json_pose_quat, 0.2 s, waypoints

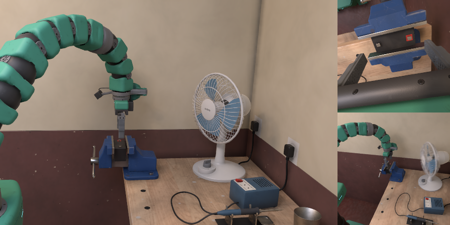R 420 489 1050, 0 0 -100, 0 100 0, 110. Camera 348 -849 1465, 18 95 -25, 98 -17 4
{"arm": {"position": [0.420, 0.489, 1.050], "rotation": [0.001, -0.002, -1.000, 0.000], "gripper": 0.110}}

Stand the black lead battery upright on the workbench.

{"arm": {"position": [0.419, 0.489, 1.041], "rotation": [0.001, -0.001, -1.000, 0.000]}}
